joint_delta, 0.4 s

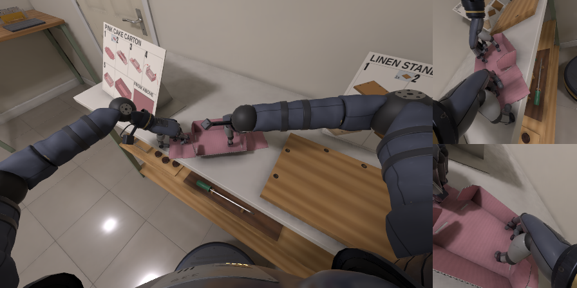R joints 85 34 -103 110 42 -69 85, 537 -79 16, 0 1 -100, 100 7 0, 39, tips 14 12 124, 15 89 126, 6 43 73, -10 41 65, -22 39 59. L joints 58 44 -66 91 99 -61 -51, 520 123 0, 1 -9 -100, -8 99 -9, 26, tips 17 -17 108, 16 -73 108, 6 -44 74, -10 -40 66, -22 -39 60. Torso joints 694. Base. Head -4 53. Camera 121 -4 518, 61 -4 -79, -7 -100 0

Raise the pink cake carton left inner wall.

R486500489497480507507511t500490500i500502500m500500500r500500499l500500500 L484502542504558515472487t499495498i501500500m500500500r500500500l500500500 T499
